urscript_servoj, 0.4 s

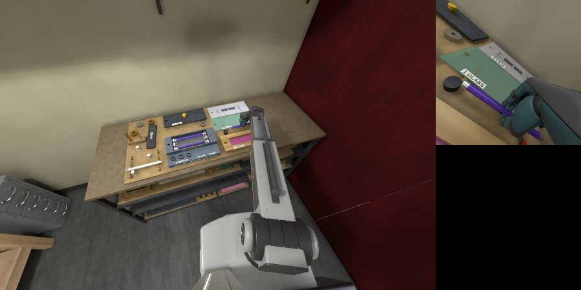R joints 11 81 162 17 -48 -29, 778 -91 888, -1 0 -100, 98 17 -1, 11, tips 15 34 122, 24 59 122, 6 60 122, -8 28 66, -17 30 58. Torso joints 686. Base. Camera 28 163 1658, 60 -6 -80, -9 -100 0
servoj([0.1981, 1.4190, 0.162, 0.2975, -0.8350, -0.5074])
rq_move(225)
set_thumb([0.015, 0.034, 0.122])
set_index([0.024, 0.059, 0.122])
set_middle([0.006, 0.060, 0.122])
set_ring([-0.008, 0.028, 0.066])
set_little([-0.017, 0.030, 0.058])
set_torso([0.686])
set_base([0.000, 0.000, 0.0000])

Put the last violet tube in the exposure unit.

servoj([0.0780, 1.4766, 0.125, 0.2032, -0.8632, -0.3447])
rq_move(255)
set_thumb([0.017, 0.051, 0.115])
set_index([0.023, 0.052, 0.121])
set_middle([0.005, 0.052, 0.119])
set_ring([-0.008, 0.029, 0.064])
set_little([-0.016, 0.030, 0.058])
set_base([0.000, 0.000, -0.0001])
